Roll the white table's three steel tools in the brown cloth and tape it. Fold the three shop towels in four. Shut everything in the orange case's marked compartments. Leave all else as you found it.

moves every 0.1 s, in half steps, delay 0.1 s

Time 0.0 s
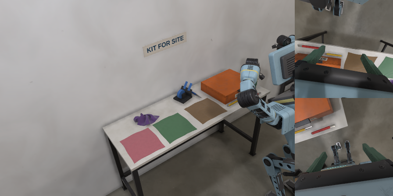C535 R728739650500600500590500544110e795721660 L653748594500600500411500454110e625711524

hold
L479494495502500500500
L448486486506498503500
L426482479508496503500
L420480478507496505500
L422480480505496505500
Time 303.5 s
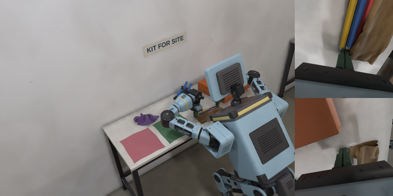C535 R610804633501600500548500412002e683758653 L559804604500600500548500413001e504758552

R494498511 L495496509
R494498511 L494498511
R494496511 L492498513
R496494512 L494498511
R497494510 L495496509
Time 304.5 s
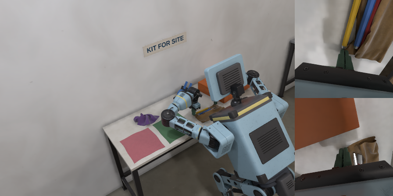C535 R607801637501600500548500412002e681757653 L557802608500600500548500412001e505757553

R500488502 L497488504
R500488502 L498488502
R500488502 L500488500
R500488500 L500488500
R500486500 L500486500
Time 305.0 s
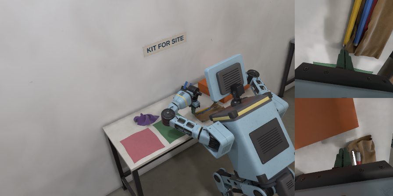C535 R607798638501600500548500412002e681756653 L556799609500600500549500413001e506756553

R500486500 L500486500
R500486500 L500486500
R500490500 L500488500
R500492500 L500490500
R500494500 L500492500
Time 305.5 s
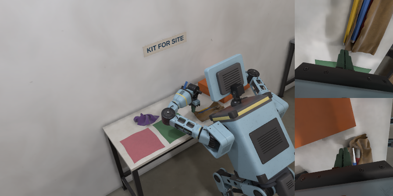C535 R607794637501600500548500412002e681754652 L556795609500600500549500413001e506754553

R500494500 L500494500
hold
hold
hold
hold
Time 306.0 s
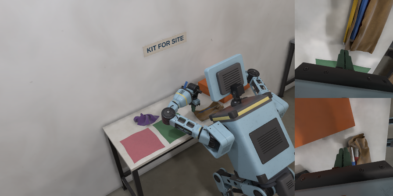C535 R607794637501600500548500412002e681754652 L556794609500600501548500413001e506754553

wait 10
R500492500 L500492500
R500484500 L500484500
R500480500 L500480500
R500480500 L500482500
R500482500 L500482500
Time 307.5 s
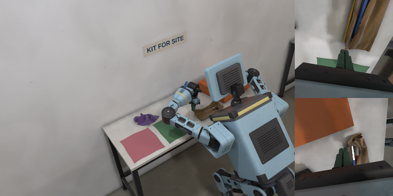C535 R607790637501600500548500412002e680752652 L556791609500600501549501413001e507752553

R500482500 L500482500
R500480502 L498480500
R500480502 L498478502
R499480504 L498478502
R499478504 L500480502
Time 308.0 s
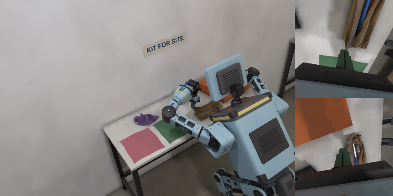C535 R607786638501600500548500412002e680750651 L556786609500600501548501413001e507750553

R500480502 L499482504498500500500
R498484502 L497484504
R498488502 L498488502
L500492500
R500496500
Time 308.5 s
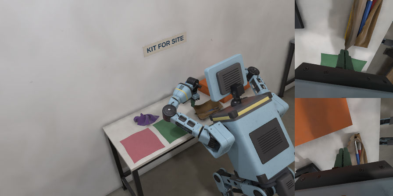C535 R607781638501600500548500412002e679748651 L556782610500600500548500413001e509748554

hold
hold
hold
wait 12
R499510494500500502500e506502501 L505510497502500498500
R498520486497500506500e508504501 L509520493503500496500
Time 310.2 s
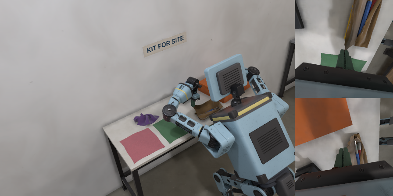C535 R607781638501600500548500412002e679748651 L556782609500600500548500412001e508749554

R499526482497500506500 L509524493503500494500
R498524484497500506500 L511524494503500494500e488512488
R498524484495500505500 L511524494503500494500e488512488
R497524481495500505500 L511524494503500494500e488512488
R496522483497500506500 L511524494503500494500e491514495
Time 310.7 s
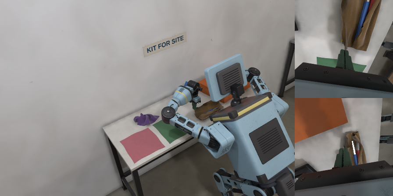C535 R606787634496600497548500412002e681751652 L559788608505600503548500412001e506751552

R498524486497500506500 L509524493503500494500
R498524488 L509522495
R495522491 L508522499
R495522493 L506522499500500498500
R495522493 L504522499
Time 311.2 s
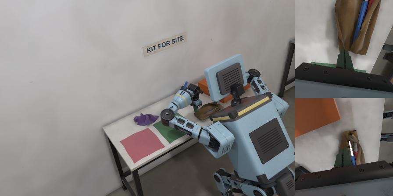C535 R605794630492600495548499412002e682755653 L562795607508600504548500412001e504756551

R495522495500500502500 L504522501
R497522495 L504520501
R498522498 L504522501
R498520498 L502522500
R500518500 L500520500
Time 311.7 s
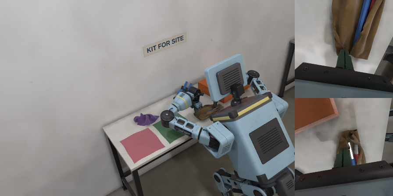C535 R604800629492600495548500412002e682758653 L563801606509600504548500412001e504759552

R500516500 L500516500
R500512500 L500510500
R500508500 L500506500
L500504500
hold
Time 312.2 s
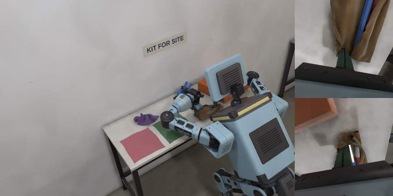C535 R604803629492600495548500412002e682760653 L563804606509600505548500412001e504760552

hold
hold
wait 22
R495500509 L495500509
R489500517 L491498519
R486500522 L490500523
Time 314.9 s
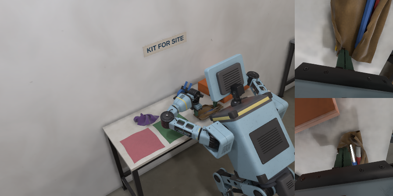C535 R603803631492600495548500412002e681760653 L562804608509600504548500412001e504761552

R486500522 L490500523
R486500524 L488500524
R488500524 L486500524
R488500524 L486500524
R486500524 L488500523
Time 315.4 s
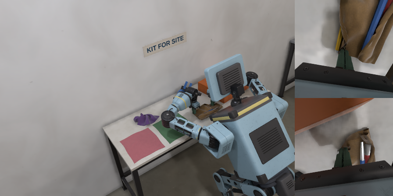C535 R600803636492600495548500412002e679760653 L559804614509600504548500412001e505761554

R486500524e490492498 L488500523
R488500523 L488500524
R488500523 L488500524
R486500524 L488500523e507490507
R486500524 L488500523e507490507
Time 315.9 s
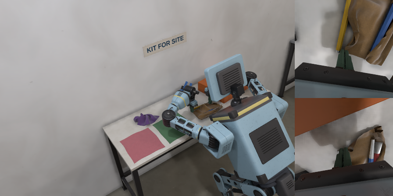C535 R597803643492600495548500412002e677760653 L555804620509600505548500412001e507761556

R486500524 L488500524e507500509
R488502524 L488502524
R488500523 L488500523
R489500521 L489500521
R489500519 L491500519
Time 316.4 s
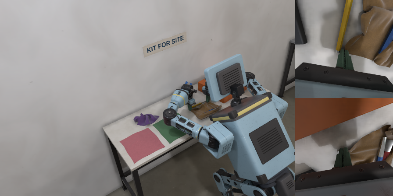C535 R593803649492600495548500413002e673760653 L552803627509600505548500412001e509761559

R492500515 L492500513
R495500509 L495500509
hold
hold
hold
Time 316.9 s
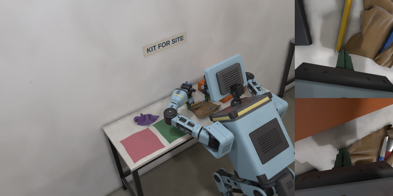C535 R592803651492600495548500412002e672760653 L551803629509600505548500412001e510761560

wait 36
R508496499 L499498496
R514492500 L497494491
R518488499500500498500 L496492489500500502500
R518490499503500496500 L494494489497500504500
R518494501503500494500 L494496489497500506500
R516496502503500492500 L493498491497500508500
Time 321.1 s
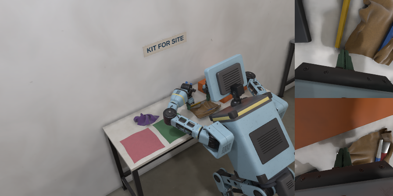C535 R595801651493600496548500412002e675759653 L550802627507600504548500412001e509760559

R514500502505500491500 L493500493495500507500
R512504502505500491500 L495502493495500507500
R510506502 L495506495497500508500
R506506503503500496500 L496508497497500506500
L498506500
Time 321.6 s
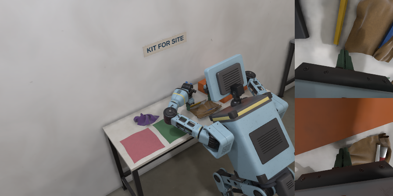C535 R599801652500600500548500412002e675758653 L548803625501600501548500412001e510759559

R498504502 L500504502
hold
R500502500
hold
hold
R500500500500500500514 L498500500500500500514
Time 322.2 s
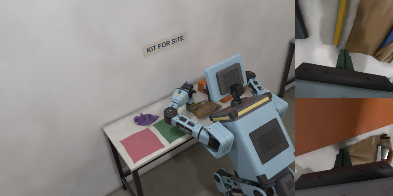C535 R599802652501600500548500412002e675758653 L548804625500600500548500412001e510759560

R500500500500500500507 L498500500500500500508
hold
hold
hold
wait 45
R500500500500500500507 L500500500500500500506
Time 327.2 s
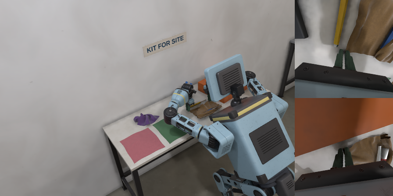C535 R599802652501600500548500412007e675758653 L548804625500600500548500412008e510759560

hold
hold
hold
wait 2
R496476499500500500504 L489470490500500500503
R490452497500500500507 L477440480500500500504
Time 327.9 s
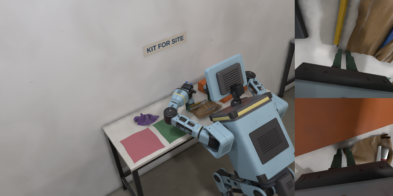C535 R599802652501600500548500412014e675758653 L548804625500600500548500412014e510759560

R481446493 L464428468
R471458492500500500504e485488494 L458438459e478466458
R461468492e461476490 L449446452e474456443
R455476491500500498503 L444454445e470464433
R451482488 L440462440e468480430
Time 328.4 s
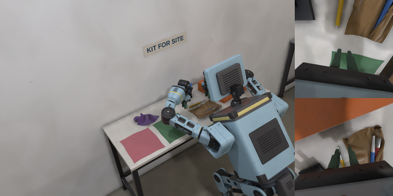C535 R592790650501600500548500412028e665751650 L537786614500600500548500412018e503748546

R453494487500500500503 L441472436
R457496489 L446478441
R461498490 L451484448
R471500493 L463490462
R482502497 L479496479
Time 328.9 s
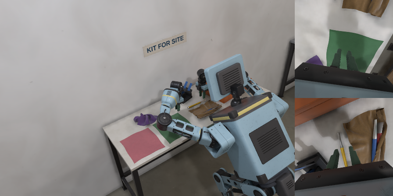C535 R580788647501600500548500412031e654750646 L523780599500600500548500412018e497749530

L491498491
R498500500
hold
hold
R475510492500500500503
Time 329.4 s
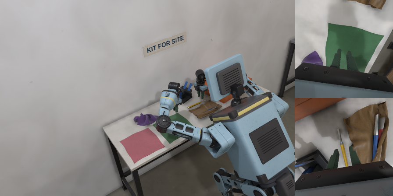C535 R579788647501600500548500412031e653750646 L521780597500600500548500412018e496749529

R450520484500500500505
R439524478
R444522481
R465514489
hold
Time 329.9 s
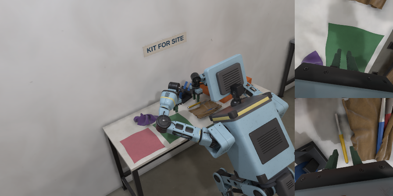C535 R566793642501600500548500412036e641752640 L521780597500600500548500412018e496749529

hold
hold
R500512500
R502526500500502500497
R504534501500504500500
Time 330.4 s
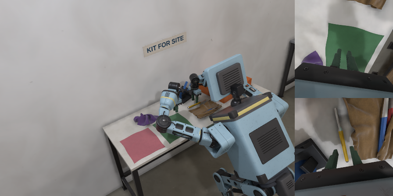C535 R566795642501600501548500412036e641753641 L521780597500600500548500412018e496749529

R504534503
R504532503498502500500
R502530502498504500500
R502518502
R500506500
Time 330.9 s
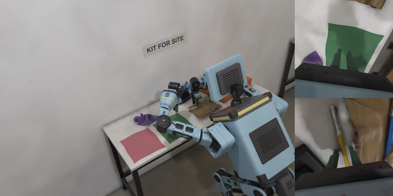C535 R567803643501600500545499411033e642757642 L521780597500600500548500412018e496749529

hold
R500500498500500500467
hold
hold
hold
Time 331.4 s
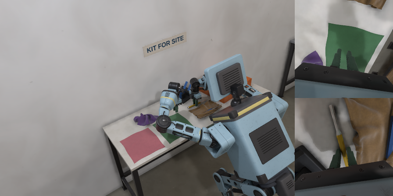C535 R567804643501600500545499411014e643758642 L521780597500600500548500412018e496749529

hold
hold
R500486500
R500474498
R503468494
R507470491
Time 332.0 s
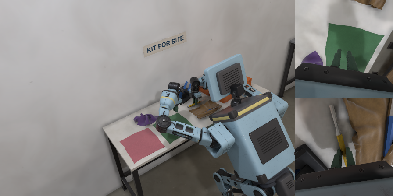C535 R567800642501600500545499411014e643756642 L521780597500600500548500412018e496749529

R513476484
R516482476
R518486472
R521488471
R523492469
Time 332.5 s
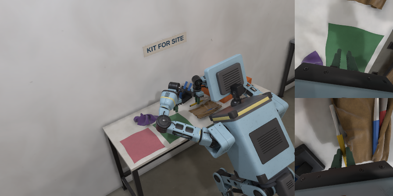C535 R571795636501600500545500411014e646753643 L521780597500600500548500412018e496749529

R523494469
R523498469
R523502469e517490507
R523506469e519492505
R523506469e515502506
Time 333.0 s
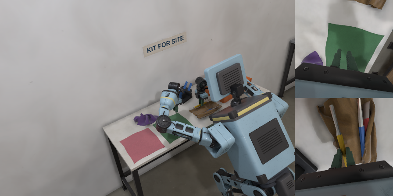C535 R577795629501600500545500411014e650752645 L521780597500600500548500412018e496749529

R518506472e513504506
R516508476
R511504483
R507502491
R505500497
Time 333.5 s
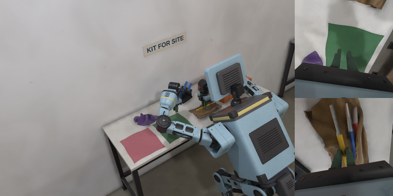C535 R581797623501600500545499411014e653752646 L521780597500600500548500412018e496749529

hold
hold
R500508500
R500516498
R500520498
R500518500
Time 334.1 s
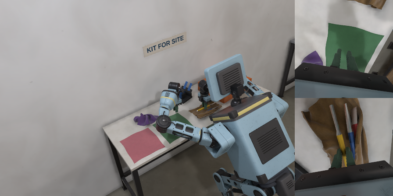C535 R582799622501600500545499411014e654754647 L521780597500600500548500412018e496749529

R500518500
R500516500500500500505
R500510500
R500504500502500500515
R500500502502500500506
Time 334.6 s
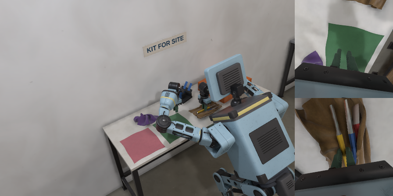C535 R582803622501600500545499411014e654756647 L521780597500600500548500412018e496749529

hold
hold
hold
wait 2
R500490500
R500482500498500500497
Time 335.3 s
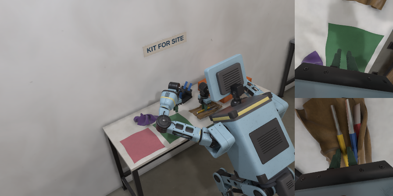C535 R582803622501600500545500411020e654755647 L521780597500600500548500412018e496749529

R498480502
R497482506496500499494
R495488509492500497500
R494494513491500495497
R491500517491500495500
